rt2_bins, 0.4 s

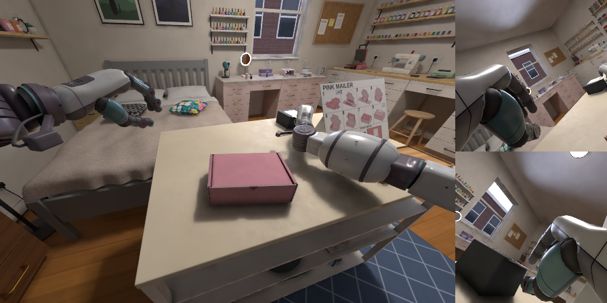R 1066 -325 878, 80 -32 -50, 46 -19 86, 13, tips 22 35 153, 23 82 155, 8 55 93. L 651 234 1042, 66 -25 -71, -66 25 -71, 21, tips 21 -38 153, 30 -79 155, 6 -79 154. Base. Head 4 34. Camera 286 6 1181, 83 6 -56, 7 -100 0

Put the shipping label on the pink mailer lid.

0 143 122 130 128 128 128 241 128 131 128 128 124 128 128 128 128 128 128 128 128 128 128 211 128 128 128 128 128 128 128 128 128 128 128 128 128 128
